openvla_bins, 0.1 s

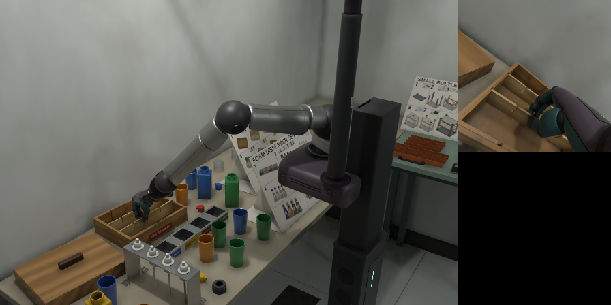R -313 237 1745, -5 86 51, -76 -37 54, 0, tips 16 40 124, 24 54 125, 6 54 125, -10 43 56, -21 40 52. Base. Camera 1026, 0 -90 -43

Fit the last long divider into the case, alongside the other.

128 128 128 128 128 128 0 128 128 128 128 128 128 128 128 128 128 128 128 128 128 128 128 128 128
